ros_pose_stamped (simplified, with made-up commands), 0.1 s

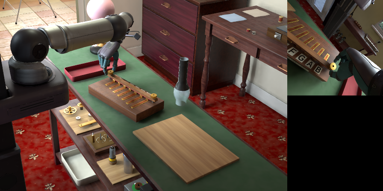R 508 292 85, -1 1 -100, -97 -26 1, 19, tips 15 23 125, 15 70 125, 6 44 74, -10 40 65, -21 38 58. Base. Camera -311 -1161 940, 49 71 -51, 83 -56 2
pose: {position: {x: 0.5078, y: 0.2918, z: 0.0850}, orientation: {x: -0.793, y: 0.610, z: 0.007, w: 0.001}}
gripper: {position: 0.0190}
thumb: {thumb_x: 0.0151, thumb_y: 0.0229, thumb_z: 0.1246}
index: {index_x: 0.0152, index_y: 0.0701, index_z: 0.1254}
middle: {middle_x: 0.0065, middle_y: 0.0436, middle_z: 0.0741}
ring: {ring_x: -0.0101, ring_y: 0.0405, ring_z: 0.0647}
little: {little_x: -0.0214, little_y: 0.0385, little_z: 0.0583}
base: {forward: 0.0000, left: 0.0000, turn_left: 0.000}

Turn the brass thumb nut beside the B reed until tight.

pose: {position: {x: 0.5093, y: 0.2917, z: 0.0834}, orientation: {x: -0.820, y: 0.573, z: 0.001, w: -0.003}}
gripper: {position: 0.0188}
thumb: {thumb_x: 0.0153, thumb_y: 0.0234, thumb_z: 0.1247}
index: {index_x: 0.0151, index_y: 0.0698, index_z: 0.1253}
middle: {middle_x: 0.0064, middle_y: 0.0440, middle_z: 0.0745}
ring: {ring_x: -0.0101, ring_y: 0.0406, ring_z: 0.0655}
little: {little_x: -0.0213, little_y: 0.0391, little_z: 0.0586}
base: {forward: -0.0001, left: 0.0001, turn_left: 0.000}
